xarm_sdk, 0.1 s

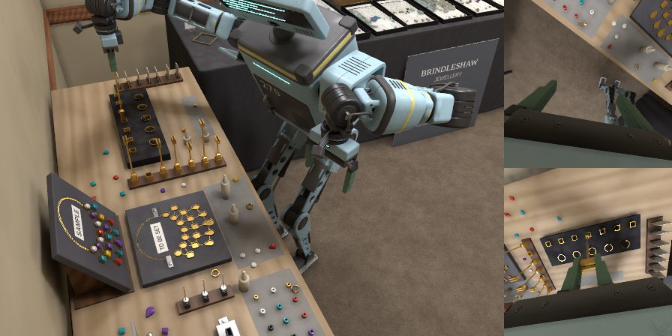R 513 -405 275, 3 0 -100, -36 -93 -1, 24. L 382 428 290, 0 0 -100, 0 -100 0, 110. Base. Camera 1048 871 1033, -50 -54 -68, -74 67 2
right.set_servo_cartesian([513.5, -405.2, 275.0, -179.3, -1.4, -20.9])
right.set_gripper_position(183)
left.set_servo_cartesian([382.4, 427.9, 289.8, -180.0, 0.0, 0.1])
left.set_gripper_position(850)
base.move(0.0, 0.0, 0.0)

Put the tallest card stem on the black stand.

right.set_servo_cartesian([514.1, -404.2, 263.0, -180.4, -1.0, -20.9])
right.set_gripper_position(2)
base.move(-0.1, -0.1, 0.0)
